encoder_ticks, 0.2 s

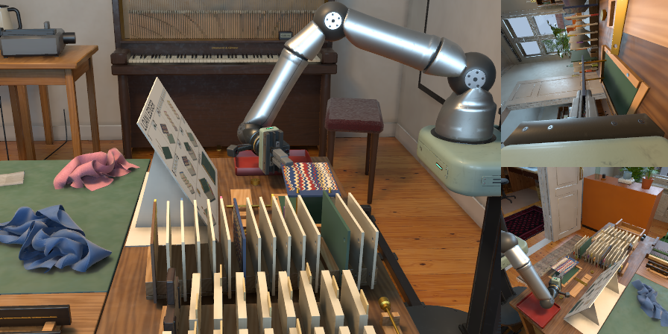R joints 13 65 9 87 59 93 120, 526 145 90, -33 94 -7, 0 -7 -100, 4. Torso joints 525. Base. Camera 689 1434 575, -5 -93 -35, -100 6 1
2198,2789,2154,3037,2718,3107,3411,4,525,0,0,2048

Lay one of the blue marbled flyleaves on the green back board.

2194,2789,2151,3034,2717,3102,3417,0,525,0,0,2048
